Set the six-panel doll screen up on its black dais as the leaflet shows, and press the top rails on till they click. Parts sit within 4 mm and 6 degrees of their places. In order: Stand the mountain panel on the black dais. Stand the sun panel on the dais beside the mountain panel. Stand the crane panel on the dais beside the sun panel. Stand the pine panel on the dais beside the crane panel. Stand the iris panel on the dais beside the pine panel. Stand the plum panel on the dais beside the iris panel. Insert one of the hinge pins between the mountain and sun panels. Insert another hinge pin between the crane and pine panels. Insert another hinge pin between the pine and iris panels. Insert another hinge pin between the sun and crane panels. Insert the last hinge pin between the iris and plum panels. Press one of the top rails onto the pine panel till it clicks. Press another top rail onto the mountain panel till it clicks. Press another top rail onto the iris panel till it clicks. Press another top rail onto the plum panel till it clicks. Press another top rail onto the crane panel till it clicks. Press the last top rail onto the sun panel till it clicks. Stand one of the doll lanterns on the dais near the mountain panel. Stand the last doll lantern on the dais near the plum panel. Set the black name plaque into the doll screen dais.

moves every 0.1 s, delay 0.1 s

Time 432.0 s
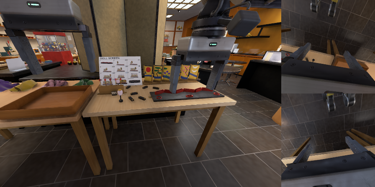C527 R538530313500600500402500482110e599490278 L456515308500600500402500481110e416477250 E490527

hold
R500498500 L500498500
R500494500e500494500 L500494500e500494500
R500488500e500487500 L500488500e500487500
R500482500e500481500 L500482500e500481500
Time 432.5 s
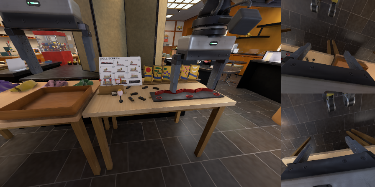C527 R538530313500600500402500481110e599491278 L456515308500600500402500481110e416477250 E490527

R500477500e500479500 L500478500e500479500
R500473500e499477500 L500473500e502478500
R500476500e499478500 L500475500e501479500
R500479500e500479500 L500479500e500480500
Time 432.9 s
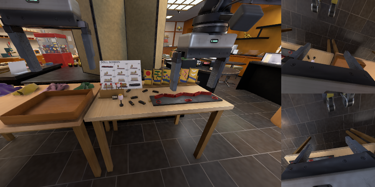C527 R538528313500600500402500481110e598490278 L456513308500600500402500481110e416476250 E490527

R500481500e500480500 L500481500e500480500
R500480500e500480500 L500480500e500480500
R500481500e500480500 L500481500e500480500
R500480500e500480500 L500481500e500480500
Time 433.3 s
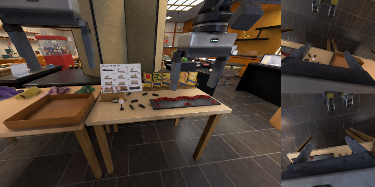C527 R538528313500600500402500481110e598491278 L456514308500600500402500481110e416478250 E490527

R500480500e500480500 L500480500e500480500
R500480500e500480500 L500479500e500480500
R500481500e500480500 L500480500e500480500
R500480500e500480500 L500481500e500480500
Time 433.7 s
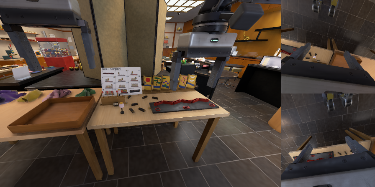C527 R538528313500600500402500481110e598490278 L456514308500600500402500481110e416476250 E490527

R500480500e500480500 L500481500e499480500
R500480500e500480500 L500480500e499480500
R500481500e501480500 L500481500e500480500
R500485500e501481501 L500484500e499480500
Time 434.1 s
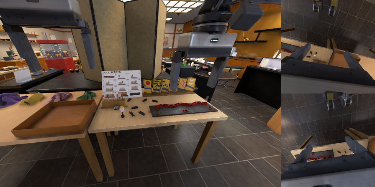C527 R538528313500600500402500481110e598491278 L456514308500600500402500481110e416478250 E490527

R500490500e502485501 L500490500e498484500
L500496500
hold
hold
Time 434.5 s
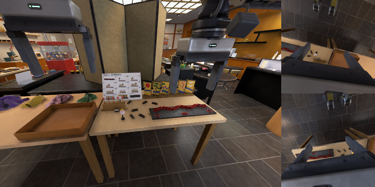C527 R538531313500600500402500482110e599490278 L456516308500600500402500481110e416477250 E490527

hold
L500499500
hold
B500500494
B500500483
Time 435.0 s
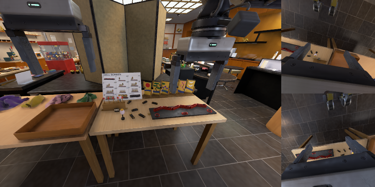C527 R538530313500600500402500481110e599490278 L456516308500600500402500481110e416477250 E490527

B500500470
B500500458
R501500500 B500500448
L501500500 B500500439
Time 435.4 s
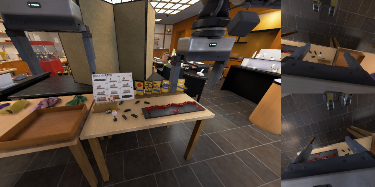C527 R538530313500600500402500482110e599490278 L456516308500600500402500481110e416477250 E490527

R501500499 B500500432
B500500427
R501499500 L501499500 B500500425
B500500424
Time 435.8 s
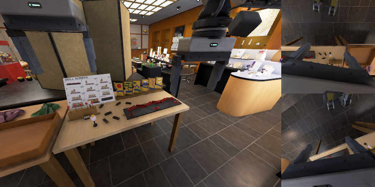C527 R538530313500600500402500481110e599491278 L456516308500600500402500481110e416477250 E490527

L500500500 B500500425
B500500428
B500500434
B500500441
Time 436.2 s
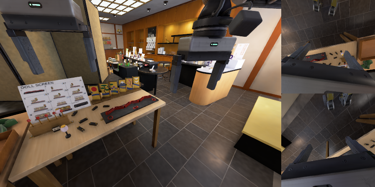C527 R538530313500600500402500481110e599491278 L456516308500600500402500481110e416477250 E490527

B500500451
R499500500 B500500461
L499500500 B500500472
B500500485
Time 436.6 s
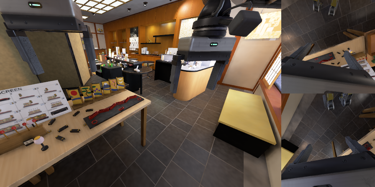C527 R538530313500600500402500481110e598491279 L456516308500600500402500481110e415477249 E490527

R499500500 L498500500 B502500493
B509500491
L500500500 B520500480
B532499468
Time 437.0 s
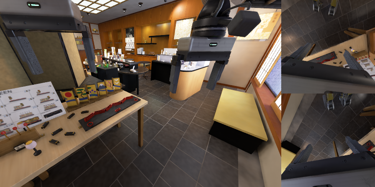C527 R538530313500600500402500481110e599491278 L456515308500600500402500481110e416477249 E490527

L501501503 B543498457
B551498448
B558497441
R501500500 L501500501 B562496437
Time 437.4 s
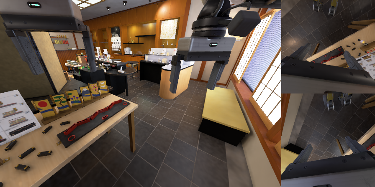C527 R538530313500600500402500482110e599490278 L456516308500600500402500481110e416477251 E490527

B565496434
B565496433
B563496435
B560496439
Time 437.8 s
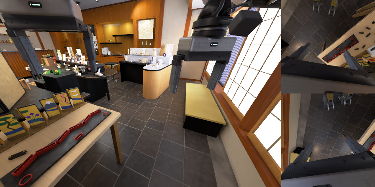C527 R538530313500600500402500482110e599490277 L456516308500600500402500481110e416477245 E490527

B555497444
R500500500 B547498451
B538499460
B528499471
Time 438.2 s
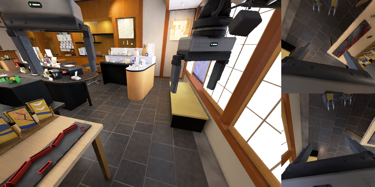C527 R538530313500600500402500482110e599490277 L456516308500600500402500481110e416477247 E490527

L499499498 B517499482
R499499499 B507500494
B503500504
L499500498 B506500513
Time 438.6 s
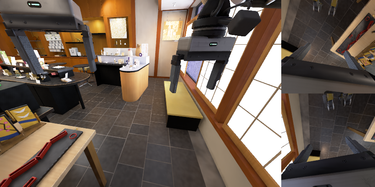C527 R538530313500600500402500481110e599490278 L456515308500600500402500481110e416477251 E490527

B512500521
B517501529
R499501501 L499500501 B521501537
B525501544
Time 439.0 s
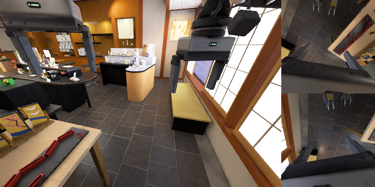C527 R538530313500600500402500481110e599490278 L456516308500600500402500481110e415477250 E490527

L499500500 B530501550
B533502557
B536502563
B539502568
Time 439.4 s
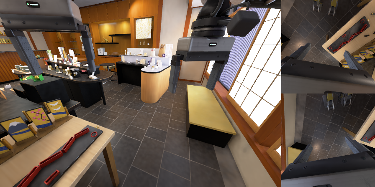C527 R538530313500600500402500481110e600490274 L456516308500600500402500481110e416477250 E490527

R499500501 B541503572
B543503576
B545503579
B546504581
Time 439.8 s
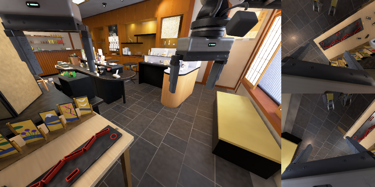C527 R537530313500600500402500481110e599490278 L456515308500600500402500481110e415477250 E490527

B546504582
B546504583
L499500499 B546503582
B546503581
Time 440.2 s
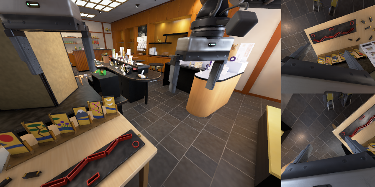C527 R537530313500600500402500481110e598490278 L456516308500600500402500481110e415477250 E490527

B545503578
B543503575
B541503572
B538503568
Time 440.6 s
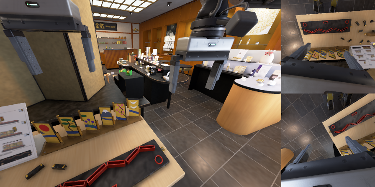C527 R537530313500600500402500481110e598490278 L456516308500600500402500481110e415477250 E490527

B535502562
B532502556
B528501550
B524501543
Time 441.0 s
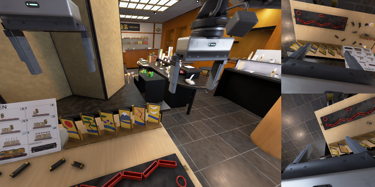C527 R537530313500600500402500481110e600490275 L456516308500600500402500481110e416477250 E490527

R501499499 L501499500 B520501536
B516500528
B511500520
R501500499 B507500511
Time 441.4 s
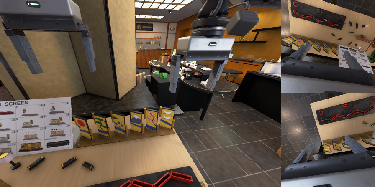C527 R538530313500600500402500481110e599490277 L456515308500600500402500481110e416477250 E490527

L501500499
hold
hold
hold
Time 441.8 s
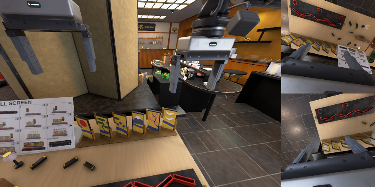C527 R538530313500600500402500482110e599490278 L456515308500600500402500481110e415477250 E490527

hold
E504503
E524519
E553542
E580563
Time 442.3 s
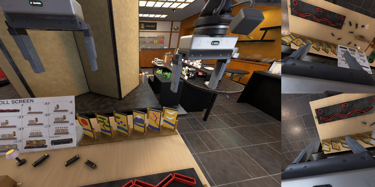C528 R540530312500600500401500484110e600490276 L458515309500600500401500484110e416476253 E491528

E591572
E580563
E551540
hold
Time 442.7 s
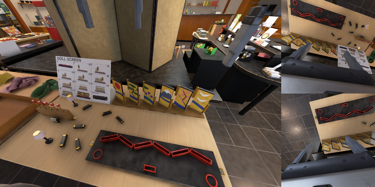C545 R568523294500600500402500522110e610484237 L491509322500600500402500522110e431470285 E513546

hold
hold
hold
hold
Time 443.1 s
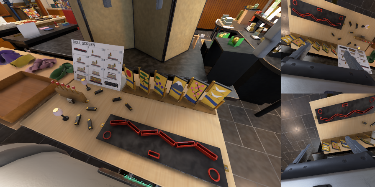C548 R572523291500600500404500527110e611483232 L496508322500600500404500527110e434469289 E516548

hold
R499502503500503500500 L496503501500497500500
R498504507499507500492 L490506503500493500500
R497507512499511500500 L484509505500489500500e485505502
R496509515499515501495 L480512506500485500500e480509504
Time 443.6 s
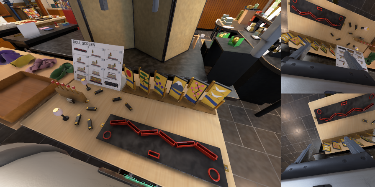C548 R571524293500600499406500534102e610483233 L493510323500600500402500520110e432470289 E516548

R495509516499517501500 L478513507500482500500e479511505
R495509515498518501495 L478513507500482500500e479513505
R496509515498519501500 L478513506500482500500e480510503
R496509515499519501495 L479512506500482500500e482508500
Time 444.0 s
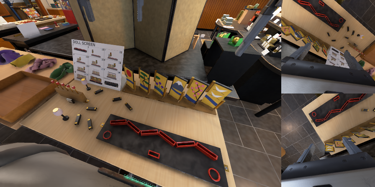C548 R569528300498600496420501560092e606481240 L483516326500600500400500490110e421475291 E516548

R495509515499518501500 L480511506500482500500e483511502
R496509514499518502496 L481512506500481500500e484512502
R496508514499518502500e497502511 L481512506500481500500e484511502
R496508514499518501495 L481511505500482500500e484513503
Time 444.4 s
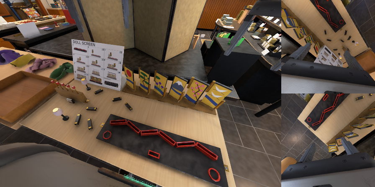C548 R567532307495600496440500580083e603480245 L474521329500600500407500463110e414480291 E516548

R496508514500518501500 L481511506500482500500e485512501
R496508514499518502496e500508512 L481511506500482500500
R496507514499518502500e501509512 L482511505500482500500
R497508513500518502496 L482511506500482501500e486514502
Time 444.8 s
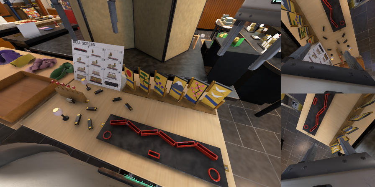C548 R565535312492600496461501592074e602482249 L467525331501600500419501442110e409484291 E516548

R496508514500518502500 L481511506500481500500
R495508514500518502495 L481511506500481500500
R496508514500518502500 L482511505500482500500
R496508514500518502496e499507510 L481511505500482500500e487515500
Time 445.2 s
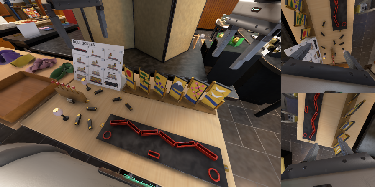C548 R563539319488599499491500600065e600483254 L458531334500600500441500419110e401490290 E516548

R496508514500518501500e500508510 L480511506500482500500e487516500
R496508515500519502495e497504508 L480512507500482500500
R496508514501519502500 L481512506500482500500
R496508514501518502495 L480512506500482500500
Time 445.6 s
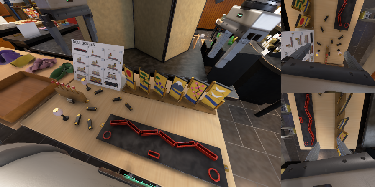C548 R562543325485599503519500598056e599485258 L449536337501600500466500406110e396496289 E516548

R496508515501518502500e497504509 L479512506500482501500
R496509516501518501495e498508510 L478513506500481500500e489515497
R496509516501518501500 L478514507500481500500e488521499
R496509517501518502494 L476516508500483500500e489520498
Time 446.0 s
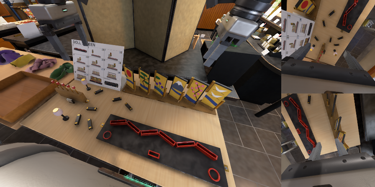C548 R560547332485598508545500589046e597487262 L440542339500600500494500400110e391503288 E516548

R496510517501518502500 L471522509500487500500
R496511518501518502496 L467529510500492500500
R495514521501516501500e492508514 L468535510
R494520525501513501500 L473538508500499501500e490525495
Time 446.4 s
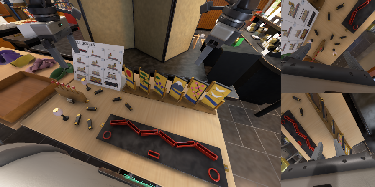C547 R558552340485598513567500574036e594489267 L426554343501600500507500400110e386513285 E516548

R493529529501508500500 L483532505
R493537530 L492523502
R494537522 L498513501
R497533512e499524514 L500506500
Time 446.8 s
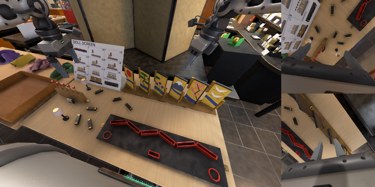C548 R555564351486598515572500569036e589496275 L422564345500600500507500400110e384518284 E516548

R499525504 Le500504501
R501518501
R500510500
R500504500
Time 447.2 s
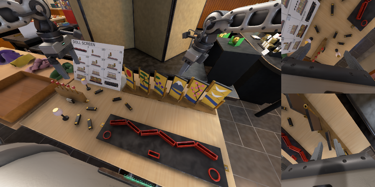C548 R555574353486598515572500570036e589504279 L422565345500600500507500400110e384519284 E516548

R500502500
hold
hold
hold
R501508498
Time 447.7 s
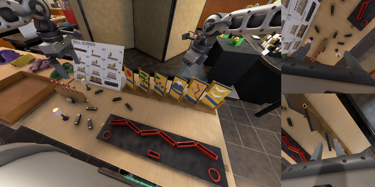C548 R555575353486598515572500570036e589504279 L422565345500600500507500400110e384519284 E516548

R501516497
R501518498
R501516500500500501500
R500515500
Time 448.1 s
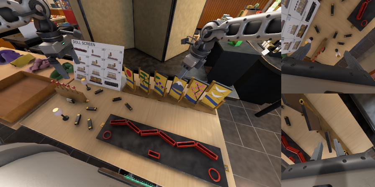C548 R555581352486598515572500570036e590507280 L422565345500600500507500400110e383519284 E516548

R500515500
R500514500
R500513500
R500507500
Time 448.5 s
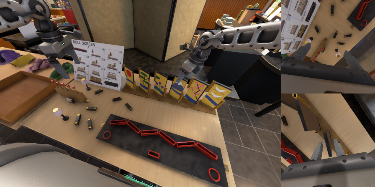C548 R555587352485598515572500570036e590510281 L422565345500600500507500400110e384519284 E516548

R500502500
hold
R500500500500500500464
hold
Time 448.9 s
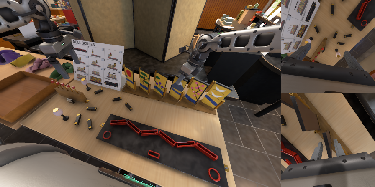C548 R555588352485598515572500570027e590510281 L422565345500600500507500400110e384519284 E516548

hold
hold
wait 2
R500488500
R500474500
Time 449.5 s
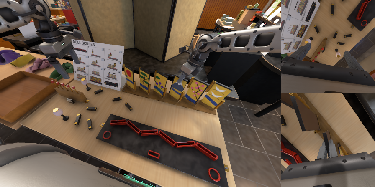C548 R555588352485598515572500570010e590510281 L422565345500600500507500400110e384519284 E516548

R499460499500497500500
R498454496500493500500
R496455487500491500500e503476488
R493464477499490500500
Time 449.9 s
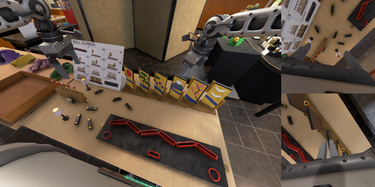C548 R555573351484598515568500573002e591504278 L422565345500600500507500400110e384519284 E516548

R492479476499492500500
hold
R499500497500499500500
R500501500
